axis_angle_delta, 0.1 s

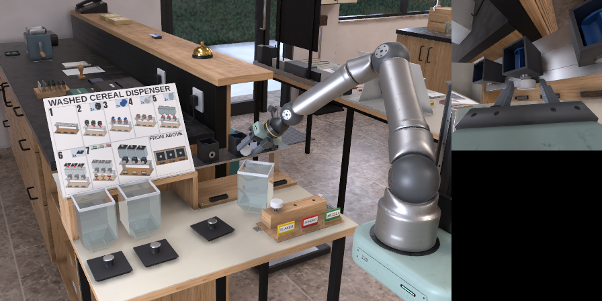R 112 -656 164, 41 -58 -70, -86 0 -50, 54. Base. Camera 922 714 809, -43 -82 -38, -88 47 0

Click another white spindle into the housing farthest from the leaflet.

position: -0.3 1.3 0.6; rotation: 0.04 0.02 -1.00 0.2
